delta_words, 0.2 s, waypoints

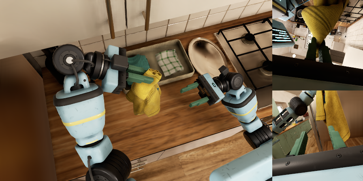R 192 701 300, -89 -19 -42, -43 2 90, 52. L 35 500 272, 91 42 1, -1 1 100, 8. Base. Camera 1944, 0 91 42, 100 -1 0

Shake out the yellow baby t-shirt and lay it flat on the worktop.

R right 0 L right 0 tipaway 0 close 3 B500500500
